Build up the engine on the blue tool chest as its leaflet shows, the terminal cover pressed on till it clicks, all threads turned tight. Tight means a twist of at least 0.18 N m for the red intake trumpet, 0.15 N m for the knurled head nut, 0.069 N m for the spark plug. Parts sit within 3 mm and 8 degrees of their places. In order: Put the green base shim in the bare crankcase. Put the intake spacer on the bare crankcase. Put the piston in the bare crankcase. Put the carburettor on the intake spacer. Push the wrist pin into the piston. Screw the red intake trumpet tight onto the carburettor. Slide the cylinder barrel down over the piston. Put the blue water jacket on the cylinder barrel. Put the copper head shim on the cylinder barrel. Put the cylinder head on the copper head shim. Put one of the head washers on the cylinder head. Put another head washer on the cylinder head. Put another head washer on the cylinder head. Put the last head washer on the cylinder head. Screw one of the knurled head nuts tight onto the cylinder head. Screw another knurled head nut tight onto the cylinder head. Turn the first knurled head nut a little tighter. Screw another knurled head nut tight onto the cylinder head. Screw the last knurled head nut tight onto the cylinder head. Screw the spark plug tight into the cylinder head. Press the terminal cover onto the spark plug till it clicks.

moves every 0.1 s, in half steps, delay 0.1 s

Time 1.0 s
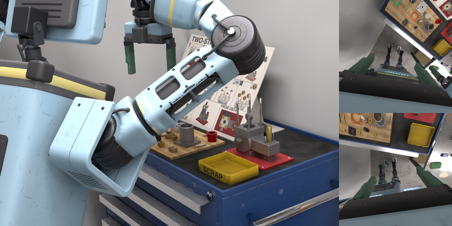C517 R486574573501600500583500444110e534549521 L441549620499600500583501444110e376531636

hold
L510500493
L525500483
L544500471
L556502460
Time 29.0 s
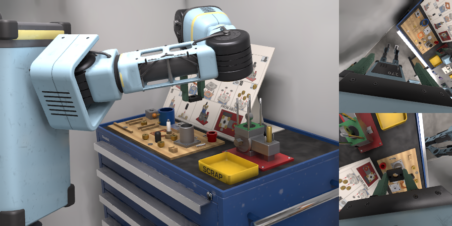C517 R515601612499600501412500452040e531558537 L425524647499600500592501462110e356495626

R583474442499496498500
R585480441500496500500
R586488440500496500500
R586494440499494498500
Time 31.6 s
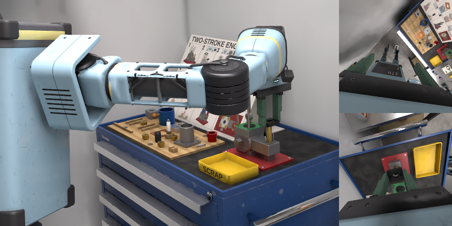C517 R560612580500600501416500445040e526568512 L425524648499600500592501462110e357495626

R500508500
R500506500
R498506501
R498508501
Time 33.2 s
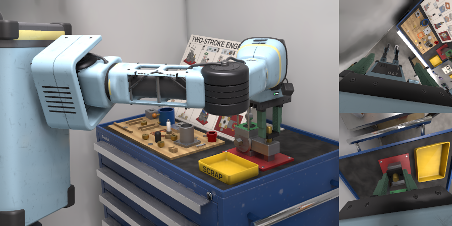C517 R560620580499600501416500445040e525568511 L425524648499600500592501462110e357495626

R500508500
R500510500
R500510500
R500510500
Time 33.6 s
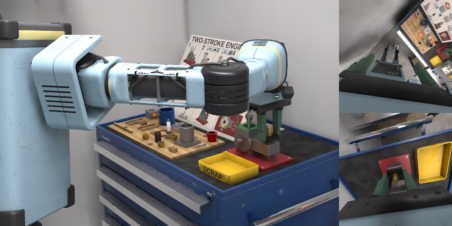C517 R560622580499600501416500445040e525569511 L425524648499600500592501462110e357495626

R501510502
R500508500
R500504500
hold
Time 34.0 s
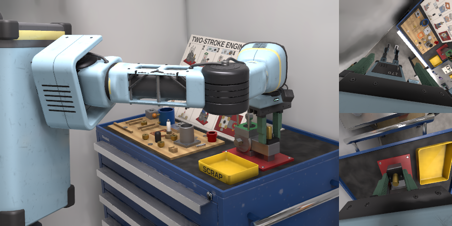C517 R560624580499600501416500445040e525569511 L425524648499600500592501462110e357495626

hold
R500502500500500500510
R500502500500500500507
hold
hold
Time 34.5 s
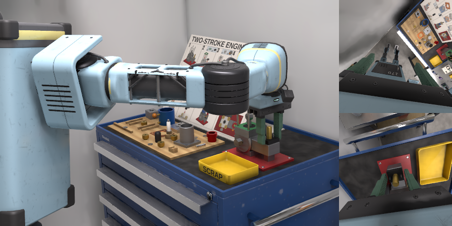C517 R560624580499600501416500445047e525569511 L425524648499600500592501462110e357495626

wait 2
R500478500
R500454500
R500426500
R501406502
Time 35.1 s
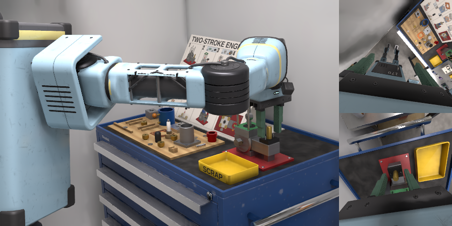C517 R560617580499600501416500445047e525568511 L426524648499600500592501462110e357495626

R498398505498498501500
R492402511498494501500
R479426524500482500500
R461454542500470500500
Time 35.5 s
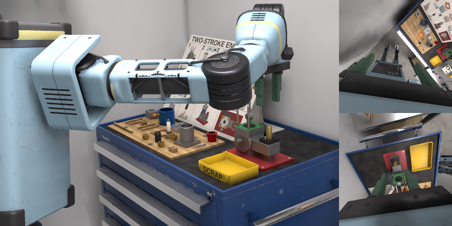C517 R559596581499600501419500442047e527566515 L425524648499600500592501462110e357495626

R442482563500456500500
R433500576500446500500
R429510581500444500500
R427512582500444500497e511480553
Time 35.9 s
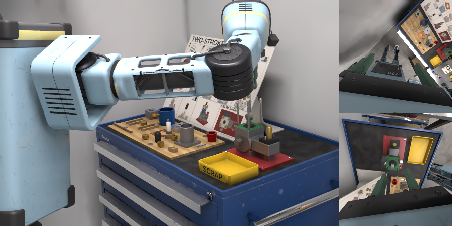C517 R546593595500600501443500418047e529563523 L425524648499600500592501462110e357495626

R427518582500442500497
R430522578500442500500
R431536576501442502500
R434546574501442502500
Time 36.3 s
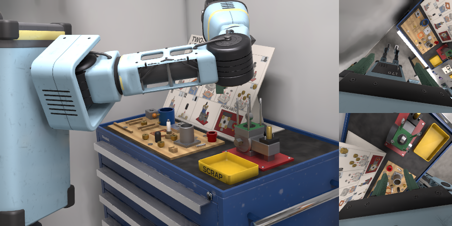C517 R531597613500600500484500401044e531559536 L425524647499600500592501462110e357495626

R437554570501442502500
R439556569502444499500
R440554567502446499500
R445550559501450502500
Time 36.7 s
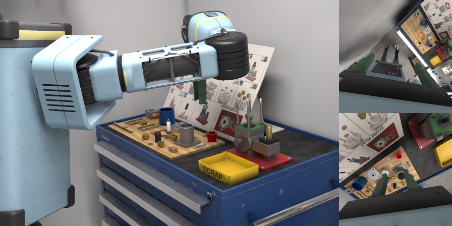C517 R517609628500600500527500404044e531560551 L426524648499600500592501462110e357495626

R458538546501462502500
R472528532502474499500
R483522520502484499500e495500521
R489522510500492500500
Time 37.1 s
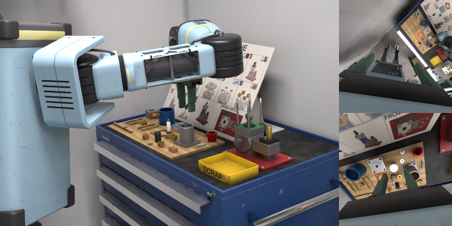C517 R509616637500600500551500414044e529562563 L425524648499600500592501462110e357495626

R496522504500496500500
R498524501
R500514500
hold
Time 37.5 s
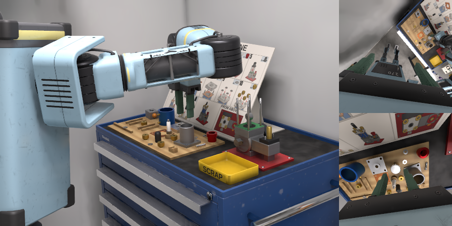C517 R508621638500600500554500416044e529563565 L426524648499600500592501462110e357495626

hold
hold
hold
hold
R500520500500502500500
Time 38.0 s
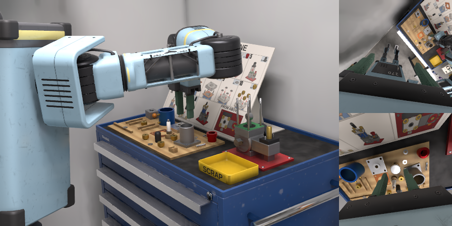C517 R508621638500600500554500416044e529563564 L425524648499600500592501462110e357495626

R500540500500504500500
R499550498500504500500
R500546500
R500534500
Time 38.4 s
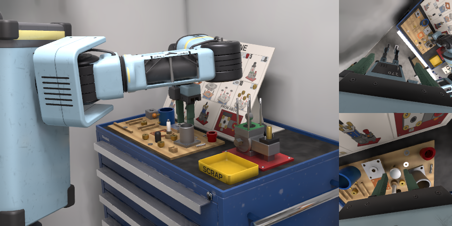C517 R508630638500600500552500414044e529566565 L426524648499600500592501462110e357495626

R498520501
R500510500
hold
R500500500
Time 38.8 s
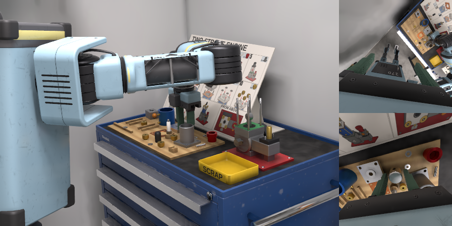C517 R507634638500600500552500414044e529568565 L425524648499600500592501462110e357495626

R500500500500500500477
hold
hold
hold
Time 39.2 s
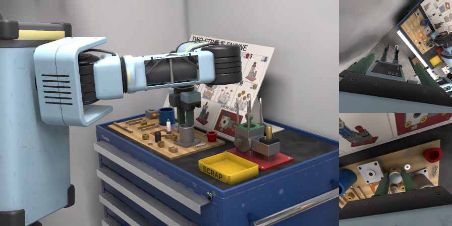C517 R508634638500600500552500414033e529568565 L425524648499600500592501462110e357495626

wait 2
R500480500
R500456500
R500430500
R504412496e501464493
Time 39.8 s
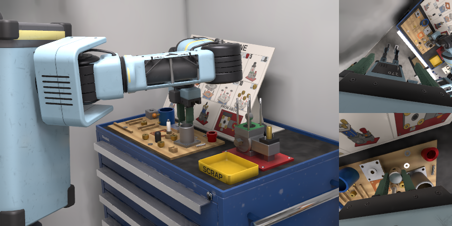C517 R508629638500600500552500414033e529566565 L426524648499600500592501462110e357495626

R520408481e503462476
R536416464
R551430450500498500500
R561444440
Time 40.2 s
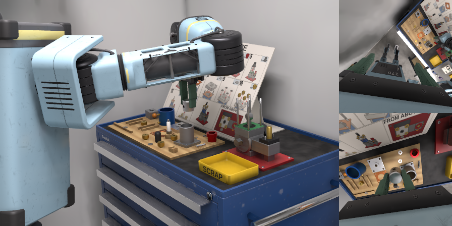C517 R512610634500600501552501414033e530559559 L425524648499600500592501462110e356495626

R566450435500498500500
R567452433
R567456433
R567460433498498501500
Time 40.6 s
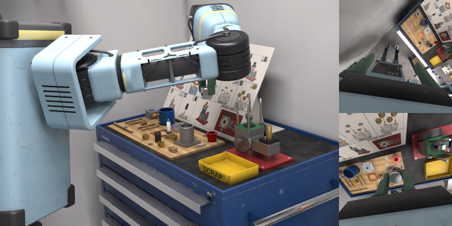C517 R525599620500600501553501415033e531559545 L426524648499600500592501462110e357495626

R570470431
R571480428499498498500
R567496433
R558510442499498498500
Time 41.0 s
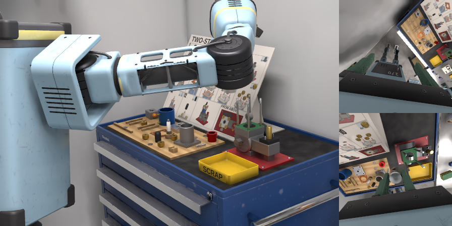C517 R540592605499600501554501416033e531560532 L425524648499600500592501462110e357495626

R538530460
R521544480
R509546491500500500500
R501538497
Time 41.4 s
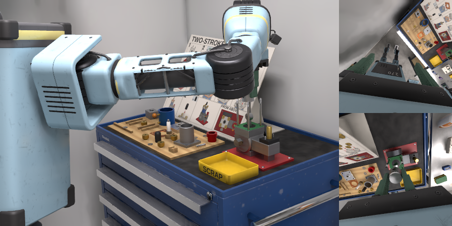C517 R550598596500600501555501416033e530563525 L426524647499600500592501462110e357495626

R500522500
hold
hold
hold
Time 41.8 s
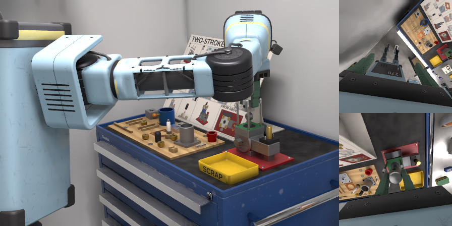C517 R550603596500600501555501416033e529564523 L425524648499600500592501462110e357495626

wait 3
R501502502
R499506503
R499508503
R501508502
R500508500
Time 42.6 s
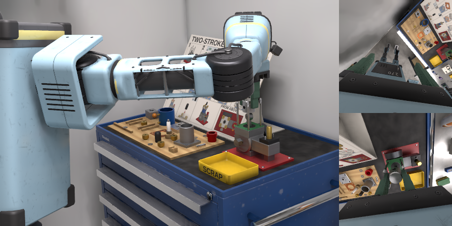C517 R550604596500600501555501416033e529564523 L425524648499600500592501462110e357495626

R500508500
R500506500
R500508500
R500508500
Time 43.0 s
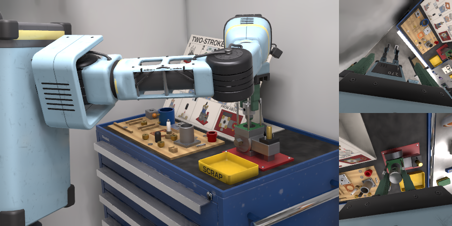C517 R550606596500600501555501416033e529564523 L425524648499600500592501462110e357495626

R500510500
R500510500
R500510500
R500510500
